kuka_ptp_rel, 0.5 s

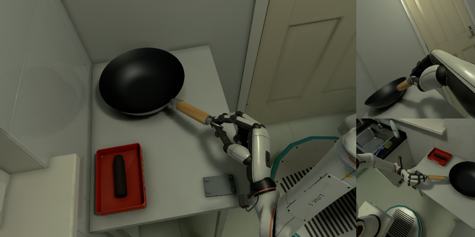R joints -11 45 110 149 -126 80, 561 -191 931, 43 -87 -24, -74 -49 45, 0, tips 22 63 174, 33 75 177, 11 78 177, -14 57 87, -29 57 79. Torso joints 465. Base. Camera 753 179 1611, -12 -53 -84, -94 33 -8

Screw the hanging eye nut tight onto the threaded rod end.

PTP_REL {A1 2.97, A2 -12.88, A3 -0.95, A4 2.44, A5 30.19, A6 15.37}
GRIP(0.5)
SET_thumb({thumb_x -0.1, thumb_y 0.1, thumb_z 1.0})
SET_middle({middle_x -0.1, middle_y -1.0, middle_z 0.2})
SET_ring({ring_x -0.4, ring_y 1.5, ring_z -5.5})
SET_little({little_x -0.9, little_y 1.1, little_z -4.2})
